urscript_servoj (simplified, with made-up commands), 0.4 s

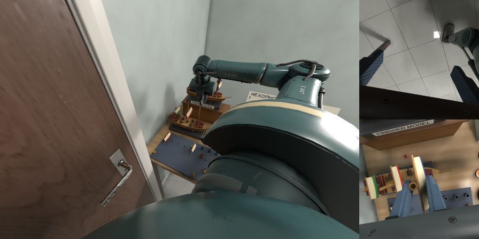R joints 61 96 -62 110 -109 87 -92, 357 -559 277, 11 -36 -93, -96 -30 0, 23. L joints 81 132 -135 136 51 -53 15, 76 426 76, -1 1 -100, -1 -100 -1, 110. Torso joints 486. Base. Head -49 41. Camera 84 -63 621, 49 -57 -66, -75 -66 0
right: servoj([1.0668, 1.6842, -1.0821, 1.9223, -1.9093, 1.5256, -1.6050])
right: rq_move(203)
left: servoj([1.4158, 2.3088, -2.3539, 2.3810, 0.8855, -0.9269, 0.2660])
left: rq_move(0)
set_torso([0.486])
set_base([0.000, 0.000, 0.0000])
set_head([-0.8539, 0.7222])

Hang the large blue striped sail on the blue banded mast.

right: servoj([1.0510, 1.6889, -1.0986, 1.9349, -1.9261, 1.4959, -1.5839])
right: rq_move(212)
